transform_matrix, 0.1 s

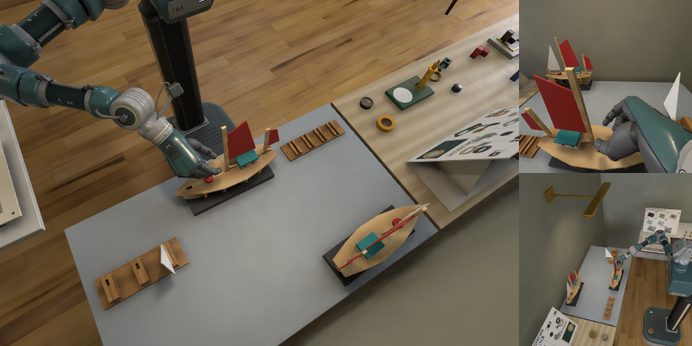R 535 -158 159, 14 62 -77, 98 -21 1, 14, tips 15 26 125, 15 67 125, 7 43 74, -10 41 65, -21 39 59. Base. Camera 874 -294 825, -34 29 -89, 55 83 6
matrix: 0.156 0.977 0.142 0.535 0.756 -0.211 0.619 -0.158 0.635 0.011 -0.772 0.159; gripper: 0.014; thumb: 0.015 0.026 0.125; index: 0.015 0.067 0.125; middle: 0.007 0.043 0.074; ring: -0.010 0.041 0.065; little: -0.021 0.039 0.059
base: 0.000 0.000 0.000

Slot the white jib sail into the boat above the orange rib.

matrix: 0.328 0.905 0.272 0.542 0.707 -0.426 0.564 -0.190 0.626 0.007 -0.779 0.156; thumb: 0.016 0.026 0.125; middle: 0.006 0.043 0.074; ring: -0.010 0.040 0.066; little: -0.021 0.039 0.060
